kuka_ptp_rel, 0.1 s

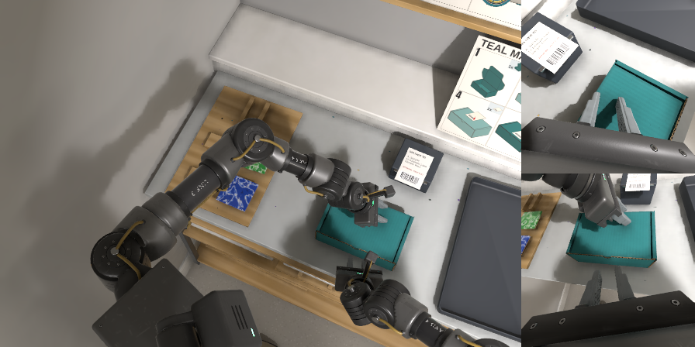R joints 78 24 -109 119 -37 -52 -57, 493 -32 131, 54 41 -74, 61 -80 0, 24. L joints 85 8 -122 74 -27 -13 -78, 665 16 87, 44 -35 -82, -77 -63 -15, 30. Torso joints 872. Base. Camera 69 -204 1574, 27 33 -90, 70 -71 -5

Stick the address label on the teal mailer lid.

R: PTP_REL {A1 0.05, A2 -0.02, A3 -0.01, A4 0.22, A5 -0.17, A6 -0.19, A7 0.23}
L: PTP_REL {A1 0.72, A2 0.28, A3 0.37, A4 0.95, A5 -0.67, A6 -0.18, A7 0.45}
L: GRIP(30.1)
